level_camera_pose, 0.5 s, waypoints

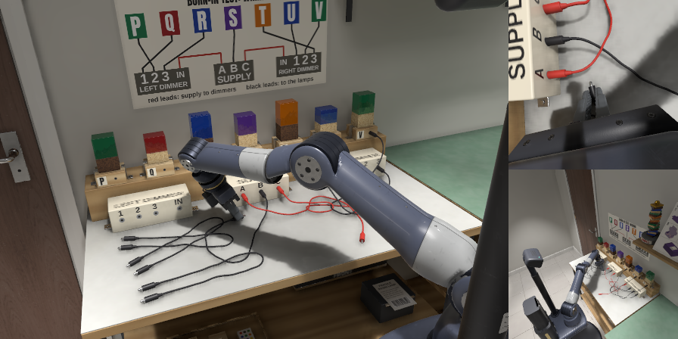R -80 601 983, 37 91 21, 49 0 -87, 11. Base. Camera 621, -2 43 90, 100 5 0
R480650496537591521549500413011 B500500500

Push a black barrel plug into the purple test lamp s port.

R481643496536591522553500415000
